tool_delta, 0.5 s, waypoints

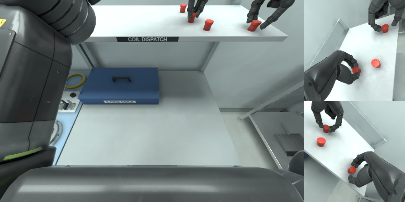R 337 127 386, 0 100 0, -14 0 99, 34, tips 15 22 124, 24 71 125, 6 72 125, -10 40 66, -21 39 60. L 147 128 457, 0 100 0, -71 0 -71, 17, tips 15 -30 124, 24 -61 125, 6 -63 125, -10 -43 56, -22 -42 51. Base. Head 0 54. Camera 575, 0 83 55, 100 0 0

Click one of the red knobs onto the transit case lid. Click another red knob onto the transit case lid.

R499502500500500500482t500512499i499490499m500490499r500500498l500500498 L500500500500500500485t502479493i498507498m500513494r500500500l501501501 B500500500 E500500
